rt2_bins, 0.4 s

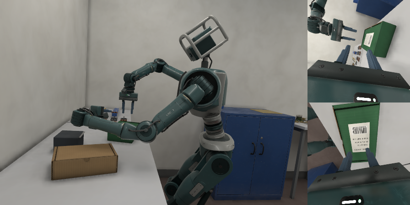R 465 -24 157, 1 0 -100, 98 20 1, 42. L 505 173 155, -23 -96 -13, 0 13 -99, 51. Base. Camera 89 1140 379, 18 -98 -12, -98 -19 8

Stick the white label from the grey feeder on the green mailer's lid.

0 118 46 144 128 129 163 139 128 128 127 128 128 128 138 128 128 128
